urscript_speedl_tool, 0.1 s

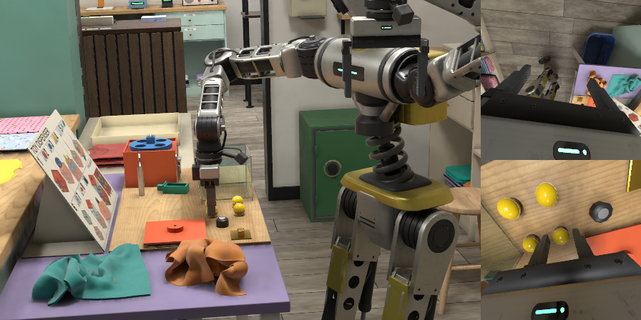R -97 662 1907, 0 100 -1, 1 -1 -100, 45. L 234 253 1307, 0 100 0, -100 0 7, 110. Base. Camera 697, -1 27 96, 100 4 0

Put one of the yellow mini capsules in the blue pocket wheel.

speedl(in_tool([0.001, 0.002, 0.011, 0.00, 0.00, 0.00]), a=5) # right
rq_move(151) # right
speedl(in_tool([0.000, 0.000, 0.000, 0.00, 0.00, 0.00]), a=5) # left
rq_move(0) # left
set_base([0.000, 0.000, 0.00])
